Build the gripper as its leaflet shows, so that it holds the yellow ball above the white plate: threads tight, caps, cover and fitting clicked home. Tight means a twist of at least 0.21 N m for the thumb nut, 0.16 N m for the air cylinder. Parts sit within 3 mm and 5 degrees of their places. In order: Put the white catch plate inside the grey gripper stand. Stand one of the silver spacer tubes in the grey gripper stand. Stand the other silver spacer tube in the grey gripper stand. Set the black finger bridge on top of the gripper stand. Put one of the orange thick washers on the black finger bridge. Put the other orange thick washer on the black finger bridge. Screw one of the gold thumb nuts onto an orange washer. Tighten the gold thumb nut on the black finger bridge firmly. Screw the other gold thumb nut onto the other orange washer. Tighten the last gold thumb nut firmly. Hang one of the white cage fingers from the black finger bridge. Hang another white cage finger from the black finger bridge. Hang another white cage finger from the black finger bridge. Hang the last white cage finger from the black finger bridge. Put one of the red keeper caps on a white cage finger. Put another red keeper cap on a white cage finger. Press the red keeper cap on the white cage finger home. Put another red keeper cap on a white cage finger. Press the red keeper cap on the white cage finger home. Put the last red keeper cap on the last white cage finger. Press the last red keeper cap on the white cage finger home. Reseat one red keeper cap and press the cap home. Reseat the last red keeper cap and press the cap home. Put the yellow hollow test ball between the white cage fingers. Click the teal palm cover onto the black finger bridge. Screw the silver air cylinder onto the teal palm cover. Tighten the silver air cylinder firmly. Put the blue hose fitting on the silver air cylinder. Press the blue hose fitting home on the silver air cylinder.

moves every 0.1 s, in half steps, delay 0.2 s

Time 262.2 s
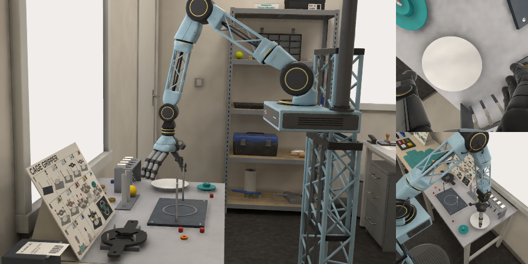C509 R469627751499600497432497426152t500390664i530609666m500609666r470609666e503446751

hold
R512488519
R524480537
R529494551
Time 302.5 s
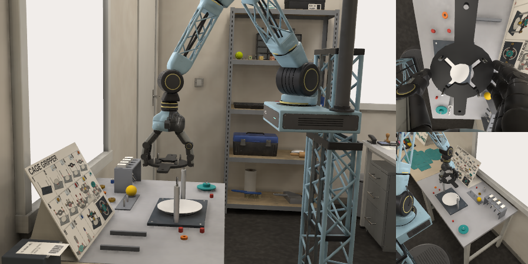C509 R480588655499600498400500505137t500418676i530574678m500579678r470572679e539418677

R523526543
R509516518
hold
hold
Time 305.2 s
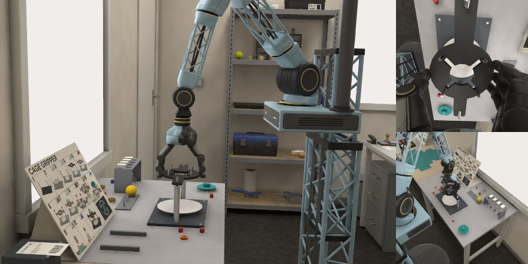C509 R488604669500600499400500506138t500418676i530574678m500579678r470572678e528425680

R500502503
R497504500
R500504497
R502504496
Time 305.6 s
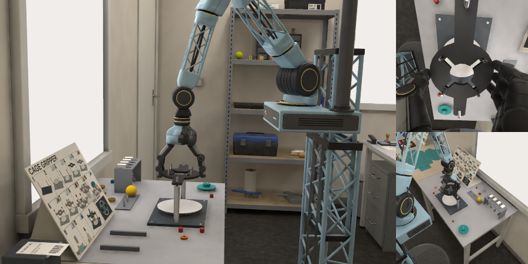C509 R488603669500600499400501505138t500418676i530574678m500579678r470572678e528425679

R504500499
R505498504
hold
R501502502
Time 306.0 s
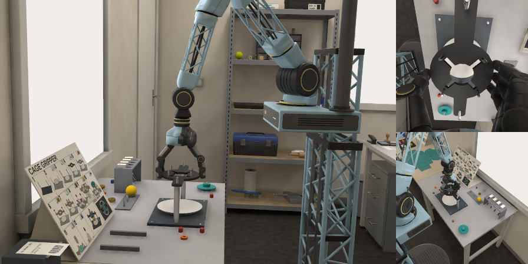C509 R488604669500600499400500505138t500418676i530574678m500579678r470572678e528426679

R501508502
R500512500
R500508500
hold
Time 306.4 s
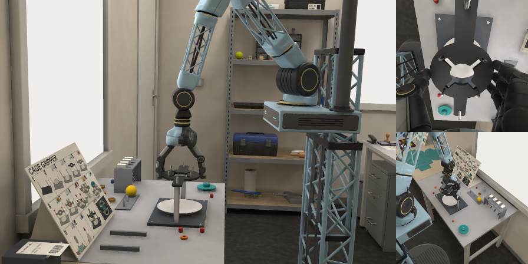C509 R488605669500600499400500505138t500418676i530574678m500579678r470572678e527427679

hold
R501504502t500518503i500494501m500486503r500495501
Rt500510503i500505500m500492503r500509500
Rt500498502i500522496m500501502r500527495
R500504500t500492501i500537488m500507501r500546482
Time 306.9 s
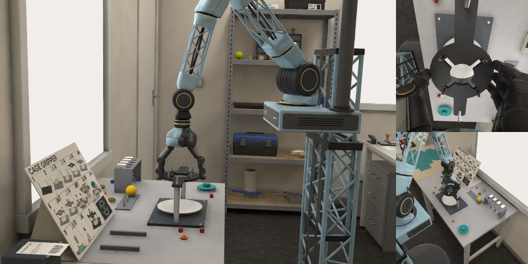C509 R488605669500600499400500505138t500418676i530575678m500580678r470573679e527427679

Rt500490499i500541480m500504501r500534485
R500502500i500527484m500507499r500518489
Rt500496499i500514489r500510491
hold
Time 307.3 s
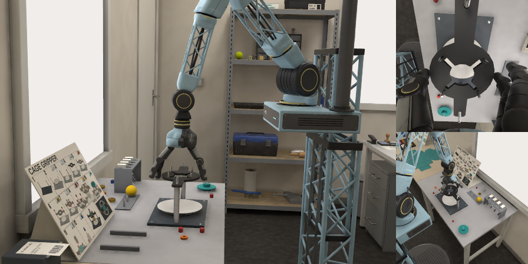C509 R488606669501600499400501506152t500410677i530615664m500586679r470616664e526427679

Ri500503498r500506495
R500492500t500504500m500497500
R500480500t500508500m500493500
R500462497t500510500m500490500
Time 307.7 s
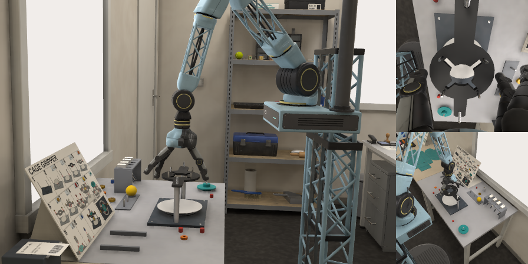C509 R488606669501600499400501506152t500407676i530625656m500590678r470625656e527427679

R502444493t500510499m500490499e548462496
R504442476t500509499m500490499
R505454448t500507500m500490500
R505476428t500506500m500490500
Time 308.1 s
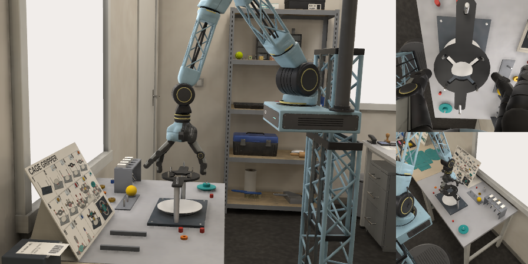C509 R489597668500600499400500506133t500420676i530625657m500577678r470625657e535420678

R508492418t500506500m500490500
R508504418t500507500m500489500
R508512418t500508499m500489500
R508518418t500508499m500489500
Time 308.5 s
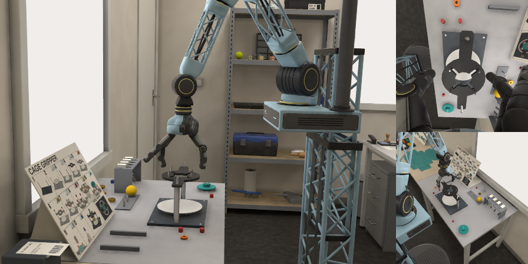C509 R490592653501600500400501506113t500427676i530625657m500564678r470625657e542420669

R509522420t500508500m500489500
R510526421498498501500t500508500m500489497
R508530423t500509500m500488492
R507534424t500510500m500489487
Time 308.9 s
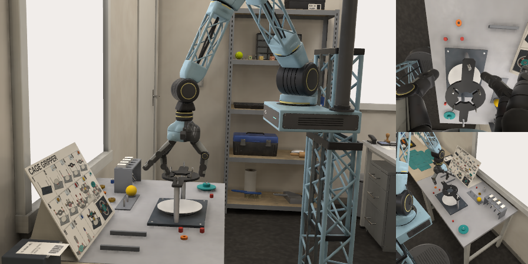C509 R492596635501600500400501505091t500436676i530625657m500551678r470625657e543426658

R508540428t500510500m500490486
R507546431t500509499m500490490
R507550437t500510494m500496495
R504558444t500510489m500497498
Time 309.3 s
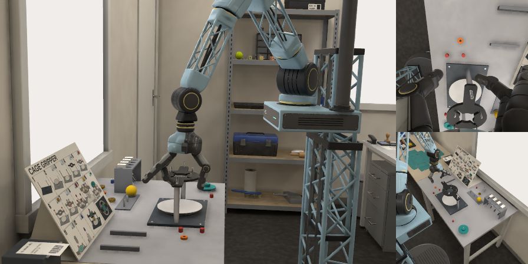C509 R493604619500600500400500505065t500447676i530625657m500535663r470625657e544435647

R505564454t500511486m500497500
R503572465t500510487
R501578479t500510492
R501572492t500502502i500499501m500496499r500499501
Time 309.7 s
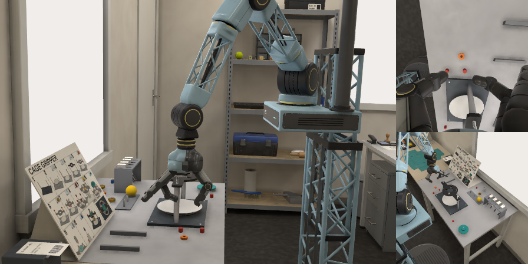C509 R494617608501600500400501505045t500461664i530625657m500530660r470625657e541448637

R499556498t500503503i500496503m500487495r500496503
R500534503t500496500i500499500m500500501r500499500
R501514502t500500497i500501499m500504501r500501499
Rt500504497m500505502
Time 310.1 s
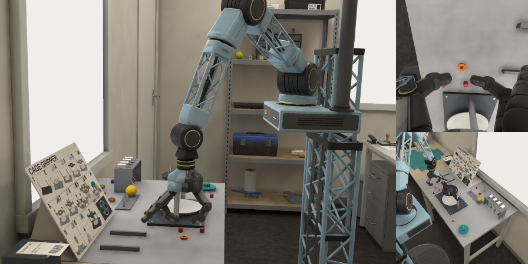C509 R494631606500600500400500505032t500467661i530622659m500522658r470622659e536457634

Rt500504499m500503501
hold
R500510500m500501500
R500528500
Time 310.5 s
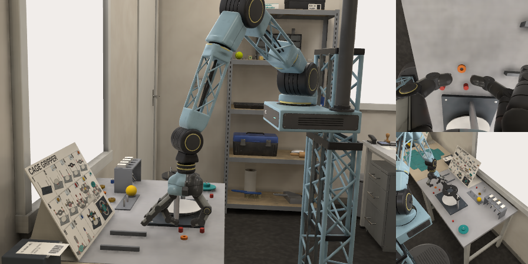C509 R495632606500600499400500505035t500469658i530625657m500528660r470624657e536457634

R500542500
R498546501
R498538501
R498526501
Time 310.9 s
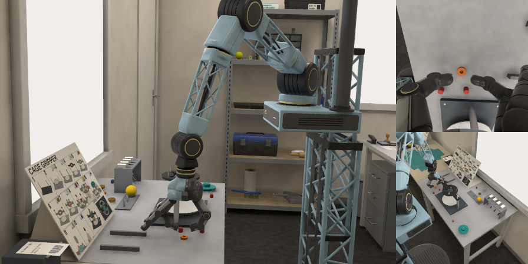C509 R495639606500600500400500505035t500469658i530625657m500528660r470624657e534464632

R500512500
R501504502
hold
hold
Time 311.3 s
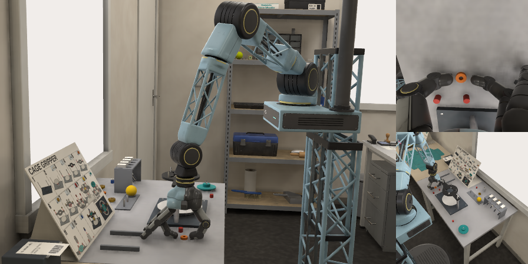C509 R494643606500600499400500505035t500470658i530625657m500528660r470624657e532467631

Rt500503500m500497500
Rt500507500m500493500
Rt500510500m500490500
Rt500510500m500489500
Rt500509500m500495500
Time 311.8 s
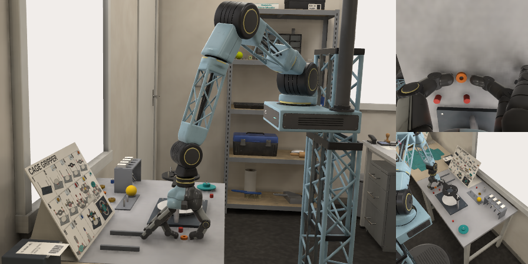C509 R494643606500600499400500505027t500473658i530625657m500524660r470624657e532467631

Rt500498499m500496498
Rt500503496i500495504m500486492r500495504
Rt500509492i500493506m500477485r500493506
Rt500513492i500493506m500476485r500492506
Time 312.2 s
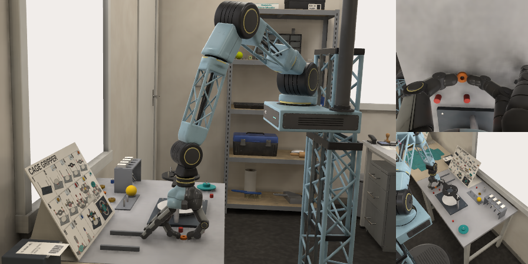C509 R494643606500600499400500505018t500478658i530624657m500519660r470624657e532467631

R501490502t500516492i500492506m500475486r500492506
R501468502i500492506r500492506
R499436506i500492506r500492506
R495400514i500492505r500492505
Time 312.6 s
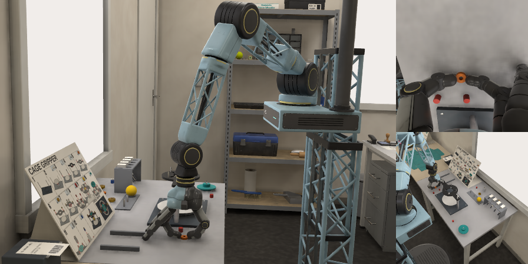C509 R495642606500600499400500505015t500477657i530615665m500516659r470616664e533464632

R494382528i500492505r500492505
R489380539i500492505m500477486r500492505
R486388554i500492504r500492505e530410555
R481394567r500492504e527416560
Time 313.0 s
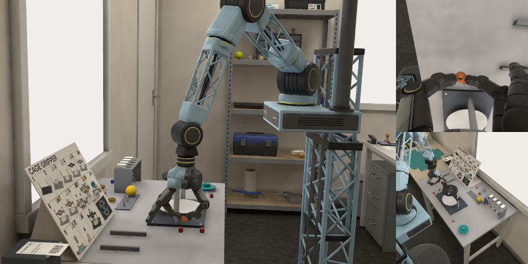C509 R494621610500600499400500505015t500477658i530606671m500516659r470606671e539445641

R480402579
R477412591t500515491i500495502m500478487
R477436588r500497501
R482466572
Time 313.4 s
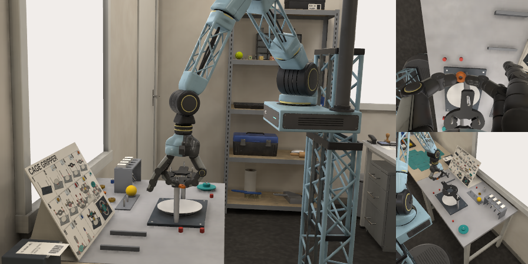C509 R490599625499600499400499505015t500477658i530598675m500516659r470597675e543428655

R488488547
hold
hold
hold
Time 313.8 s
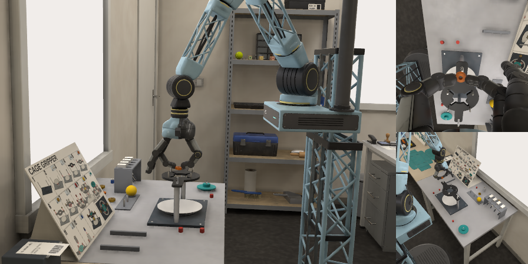C509 R486592638500600499400500505015t500477658i530595676m500516660r470595676e542424663

R497512500
R496526501
R498532501
R500532500
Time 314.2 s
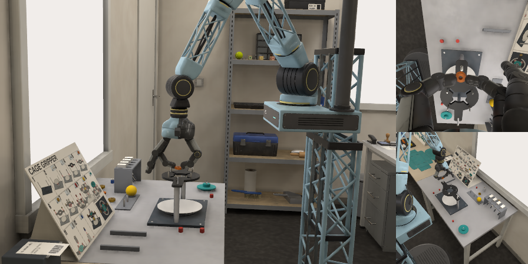C509 R486594638500600499400500505015t500477658i530595676m500516660r470595676e541425662

R500526500
R498522501
R498512501
hold
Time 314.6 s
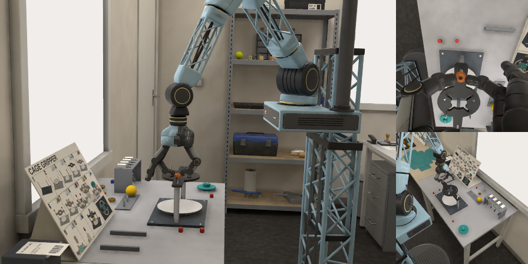C509 R486600638500600499400500505015t500477658i530595676m500516660r470595676e537429660

hold
R501514502
R501526502
R501526502
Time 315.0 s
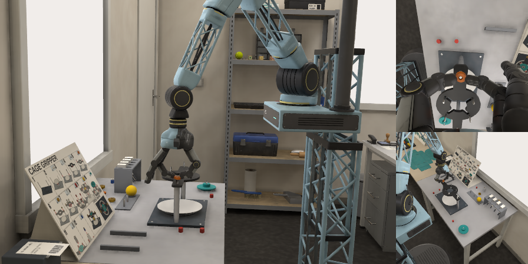C509 R486601638500600499400500505015t500477658i530595676m500516660r470595676e536430659

R501516502
R501508502
hold
hold
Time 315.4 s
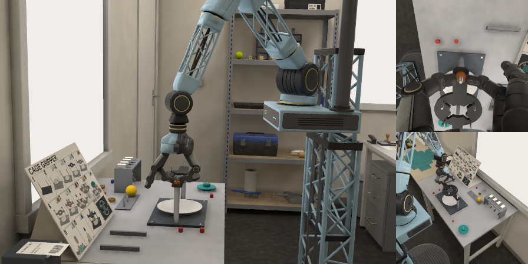C509 R486605638500600499400500505015t500478657i530595676m500517660r470595676e534432659

Rm500476485
Rt500511494m500481489
R500504503t500504498m500493497
R500502503t500499500m500500501
Rm500501500
R501500502t500499500m500501500
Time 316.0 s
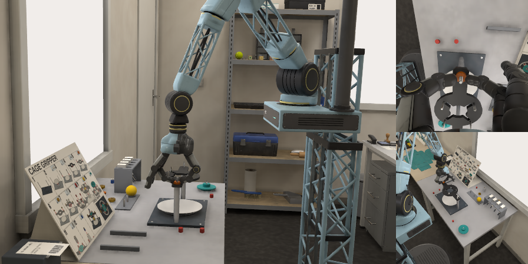C509 R486605638500600499400500505015t500477657i530595676m500517660r470595676e534432659

Rt500499500m500501499
R500498500t500496500m500503500
Rt500492501i500510495m500509500r500510495
Rt500491501i500519489m500511500r500519489
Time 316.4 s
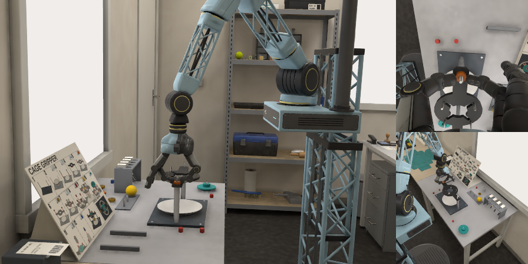C509 R486605638500600499400500505018t500476657i530595676m500518660r470595676e535432659

Rt500495501i500520488m500507500r500520488
Ri500518488r500518488
Ri500511492r500511492
Rt500501500i500508494r500508494
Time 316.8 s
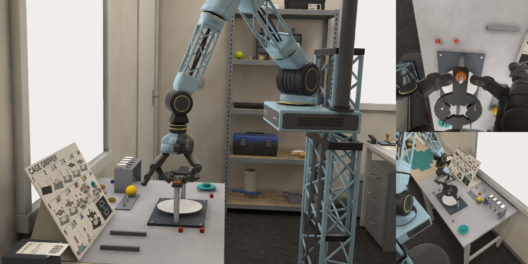C509 R486605638500600499400500505036t500469658i530614665m500528660r470614665e535432659

R500496500
R500478503
R495458509500502500500i500501499r500501499
R465450537500512500500
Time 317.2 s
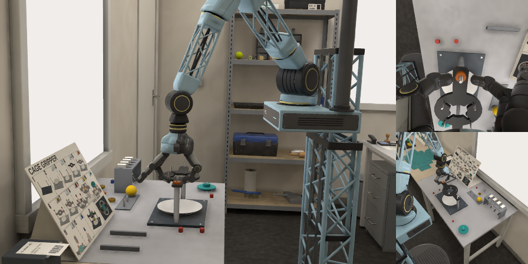C509 R486605638500600499400500505035t500469657i530624658m500528660r470624658e536431659

R436458567500522500500
R415474589500528500500
R411492594500530497500
R409504595502534499500
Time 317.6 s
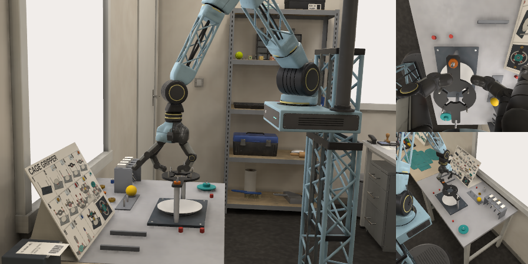C509 R477595647500600499401500516035t500469657i530625657m500528660r470625657e534427667

R409510595500536500500
R412514596498538501500e448532530
R412518596501538502500e447538526
R411522591501540502500e444544526
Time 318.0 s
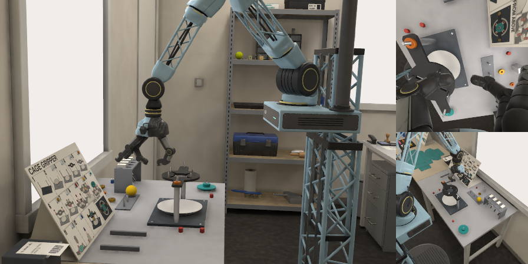C509 R458596668501600499408501540035t500469657i530625657m500528660r470625657e522432675

R411526591501540502500e442548530
R414530595498540501500e440554531
R414534592498540501500e440560531
R413538590501540502500
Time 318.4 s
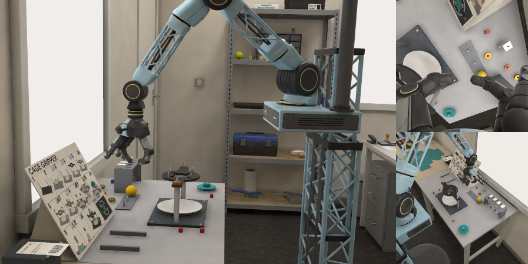C509 R439601688501600500424501565035t500469657i530625657m500528660r470625657e510443681

R415544589501538502500
R419550588500536503500
R422558586500534503500
R426570578500530503500
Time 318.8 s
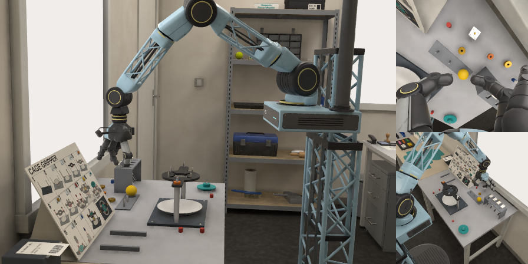C509 R421610707501600499446501584035t500469657i530625657m500528660r470625657e497459688

R435580566500528503500
R456578544500522503500
R478564524501514504500
R493534508501506504500
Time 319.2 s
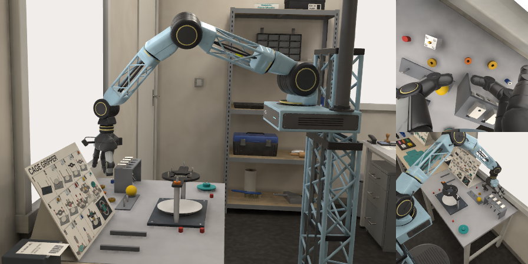C509 R406625723501600499466501594035t500469657i530625657m500528660r470625657e486479696

R499510498
hold
R502500499
R500502500t500502501m500498500
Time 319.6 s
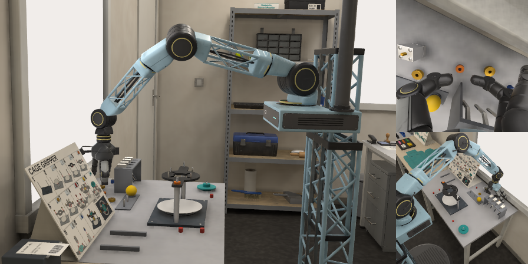C509 R404632724500600499470501596035t500469657i530625657m500528660r470625657e485483697

R502512496t500501500i500499501m500497499r500499501
R504524492t500503499i500496504m500494498r500496504
R504532492t500500499i500500499m500499500r500500499
R502534499t500501500i500501499r500501499
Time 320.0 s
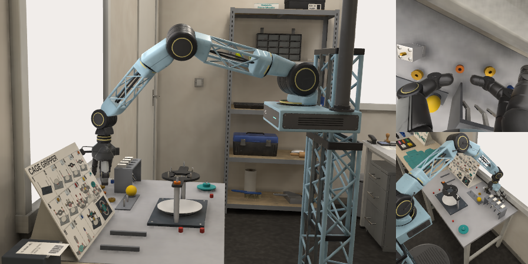C509 R405634724499600499470500595032t500470658i530624657m500526660r470624657e485484697

R501532502m500502501r500503497
R500530500r500505496
R500524500m500501500
R498516501r500502498
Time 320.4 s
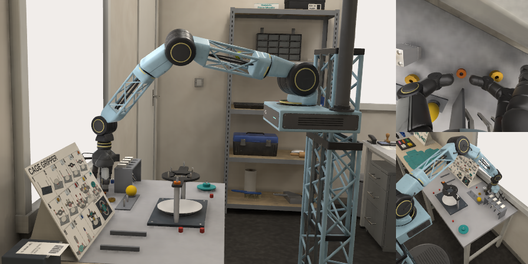C509 R405641723500600499470501595031t500471658i530625657m500526660r470622660e483490697

hold
hold
Rt500502500m500499500
Rt500505500m500495500
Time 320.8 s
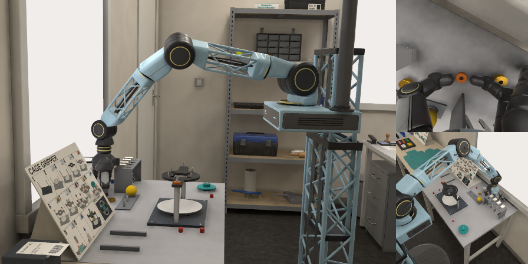C509 R405643723499600499470500595030t500472658i530625657m500526660r470624657e483491698

Rt500508500m500492500
Rt500511501m500490501
R501502502t500501499i500499501m500496498r500499501
Rt500506496i500495505m500487493r500495505
Rt500511492i500493506m500478486r500493506
